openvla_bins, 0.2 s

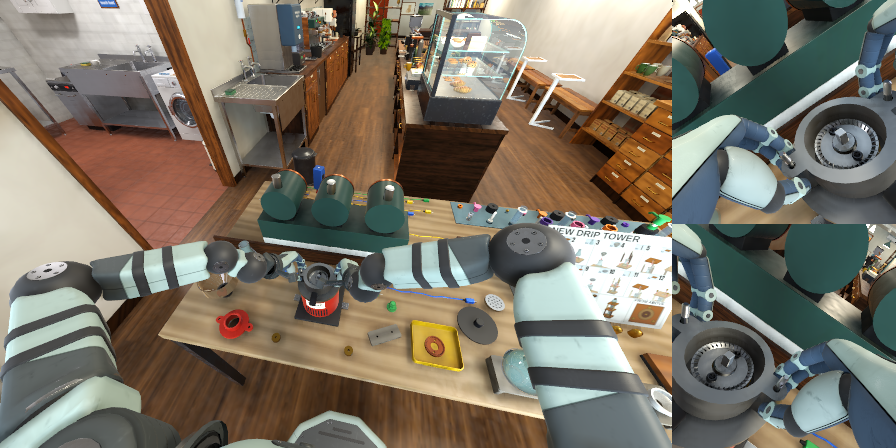R 4 165 679, -34 61 72, 15 -72 68, 15, tips 12 25 104, 20 53 106, 6 51 105, -9 36 47. L -108 151 692, 33 70 64, -16 71 -69, 15, tips 13 -24 104, 20 -53 106, 5 -51 105, -9 -36 47. Base. Head 10 45. Camera 1563, 0 -71 -71

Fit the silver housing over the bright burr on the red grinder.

128 127 128 128 128 128 50 129 115 131 129 137 130 128 134 130 128 128 128 128 127 127 128 128 128 49 126 142 132 128 121 130 129 122 130 128 128 128 128 128 128 128 128
